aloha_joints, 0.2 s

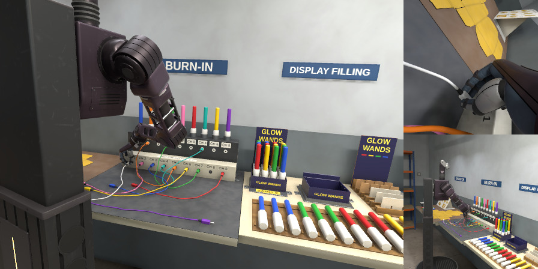R joints 41 -1 -75 72 56 -51 -49, 398 208 43, 23 7 -97, -27 96 0, 7, tips 11 28 104, 20 48 105, 5 48 105, -9 36 47, -18 35 43. Torso joints 730. Base. Camera -379 -569 421, 88 43 -20, 45 -89 5
[0.723, -0.025, -1.304, 1.249, 0.977, -0.885, -0.861, 0.09, 0.011, 0.028, 0.104, 0.020, 0.048, 0.105, 0.005, 0.048, 0.105, -0.009, 0.036, 0.047, -0.018, 0.035, 0.043, 0.730, 0.000, 0.000, 0.000]

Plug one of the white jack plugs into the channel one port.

[0.722, -0.024, -1.304, 1.251, 0.975, -0.884, -0.859, 0.00, 0.012, 0.042, 0.100, 0.019, 0.042, 0.103, 0.005, 0.042, 0.102, -0.009, 0.036, 0.047, -0.018, 0.034, 0.043, 0.730, 0.000, 0.000, 0.000]
